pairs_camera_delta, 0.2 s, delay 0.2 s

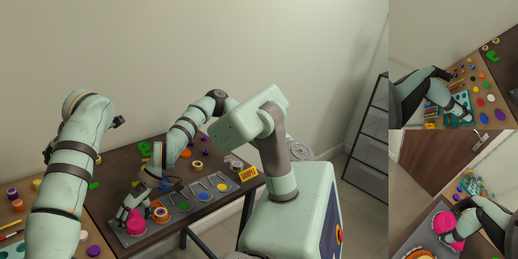R -162 254 855, -6 87 49, -80 25 -54, 55, tips 12 5 105, 18 73 105, 3 73 106. L -281 91 693, -6 87 49, 88 27 -38, 81, tips 13 10 103, 18 -89 104, 3 -90 105. Base. Camera 689, 6 -87 -49

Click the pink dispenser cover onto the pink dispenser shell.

R: position x=-1 y=-15 z=-3 grip=-23 thumb thumb_x=+0 thumb_y=+10 thumb_z=+0 index index_x=-1 index_y=-13 index_z=+0 middle middle_x=+0 middle_y=-13 middle_z=+0 | L: position x=+0 y=+0 z=+0 rotation rx=-0.1 ry=+0.0 rz=+0.0 | base forward=+0 left=+0 turn_left=+0.0
